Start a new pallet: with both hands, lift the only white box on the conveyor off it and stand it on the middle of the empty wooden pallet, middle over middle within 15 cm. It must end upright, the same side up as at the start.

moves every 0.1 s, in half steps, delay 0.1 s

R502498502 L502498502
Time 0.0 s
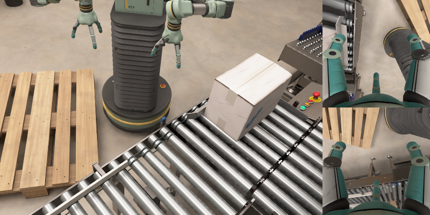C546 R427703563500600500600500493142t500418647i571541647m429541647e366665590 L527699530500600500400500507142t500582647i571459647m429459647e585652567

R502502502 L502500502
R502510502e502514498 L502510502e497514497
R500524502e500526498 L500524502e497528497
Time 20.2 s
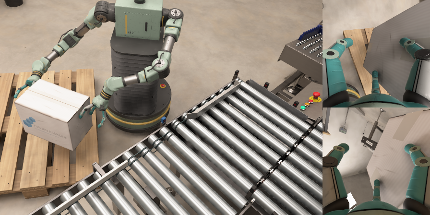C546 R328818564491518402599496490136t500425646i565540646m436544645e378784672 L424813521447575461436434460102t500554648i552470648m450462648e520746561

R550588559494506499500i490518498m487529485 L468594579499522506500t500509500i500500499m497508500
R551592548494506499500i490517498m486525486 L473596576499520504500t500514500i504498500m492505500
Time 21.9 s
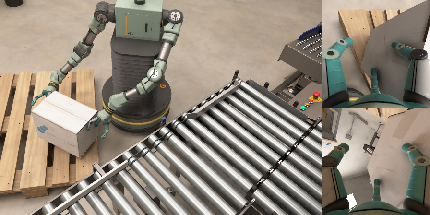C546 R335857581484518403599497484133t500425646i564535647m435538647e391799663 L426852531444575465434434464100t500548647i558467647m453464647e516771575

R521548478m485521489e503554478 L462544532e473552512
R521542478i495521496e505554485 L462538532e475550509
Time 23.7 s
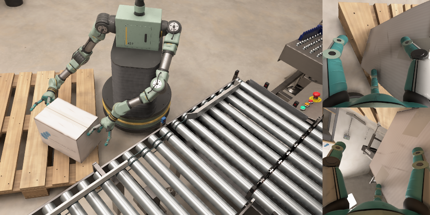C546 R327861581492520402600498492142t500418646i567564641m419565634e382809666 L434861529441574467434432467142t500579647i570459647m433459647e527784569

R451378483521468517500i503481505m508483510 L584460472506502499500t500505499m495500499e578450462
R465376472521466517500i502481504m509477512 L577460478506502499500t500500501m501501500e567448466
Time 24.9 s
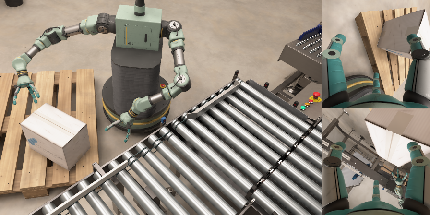C546 R330817554536561430581517556142t500418646i571541646m429541646e347764653 L461840527440577476434436460142t500582646i571459646m428459646e557764559

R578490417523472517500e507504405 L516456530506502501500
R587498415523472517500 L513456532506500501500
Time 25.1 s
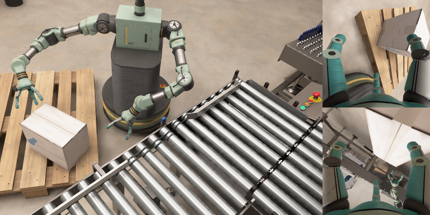C546 R335817549538566436576516563142t500418646i571541646m429541646e347764645 L462838529440577478434437459142t500582646i571459646m428459646e560761559

R595500415523476517500 L511456531506500501500
R603502415523478517500 L509458533
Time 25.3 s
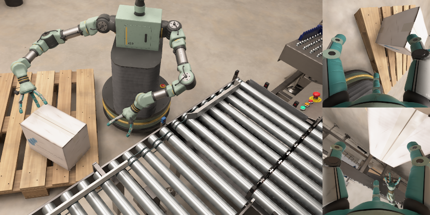C546 R345818539540575447568515572142t500418646i571541647m429541646e348765636 L463833533440577479434437458142t500582646i571459646m428459646e562759559

R606502420523482517500 L509460533504500499500
R611500425521486517500 L509462533504500499500e515474497
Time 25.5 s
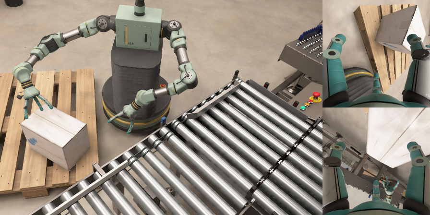C546 R352818534539579453564513576142t500418646i571541647m429541646e351766627 L464830535440577480434438457142t500582646i571459646m428459646e564758559

R614498431521490517500 L512464529504500501500e515472497
R617494436523494517500 L514466528504500501500e516478500
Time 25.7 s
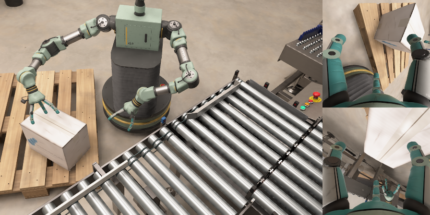C546 R362819527537584460560511579142t500418646i571541647m429541646e354767618 L465827538440578481434439456142t500582646i571459646m428459646e566755559

R620490441523498517500 L514468528504500501500e518484502
R623486448522502519500 L515470526e518484502
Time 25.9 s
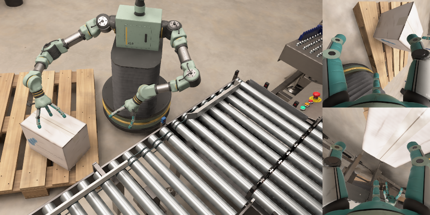C546 R375819520532589469558508581142t500418646i571541647m429541646e359766609 L466824541440578482435439455142t500582646i571459646m428459646e568753559

R625484455522504519500 L517470524504500501500
R628486461524506520500 L517470522
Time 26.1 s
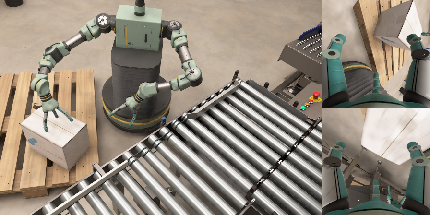C546 R383818517527592473558506581142t500418646i571541647m429541646e364766601 L467822542440578482435439455142t500582646i571459646m428459646e569752559

R630490468526510522500 L520470521
R631500474525514524500 L518472520502502500500
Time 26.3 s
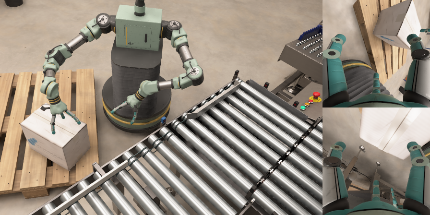C546 R394817513521596480560504580142t500418646i571541647m429541646e370764592 L469819544440578483435440454142t500582646i571459646m428459646e572750560

R629512482525518526500 L518472519
R623532493527520527500e605484417 L519472517502500500500
